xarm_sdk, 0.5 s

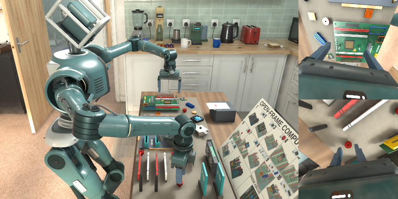R 476 -399 63, 0 0 -100, 34 94 1, 38. L 468 246 126, 1 0 -100, -99 16 -1, 104. Base. Camera 376 -1080 683, -2 91 -42, 100 2 0
right.set_servo_cartesian([475.6, -398.8, 63.2, 179.7, 0.1, 159.9])
right.set_gripper_position(295)
left.set_servo_cartesian([468.2, 246.4, 125.8, -179.6, 0.0, -99.5])
left.set_gripper_position(804)
base.move(0.0, 0.0, 0.0)

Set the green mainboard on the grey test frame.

right.set_servo_cartesian([475.9, -398.6, 63.1, 179.7, 0.2, 160.0])
left.set_servo_cartesian([465.7, 265.3, 97.4, -179.6, -0.1, -90.2])
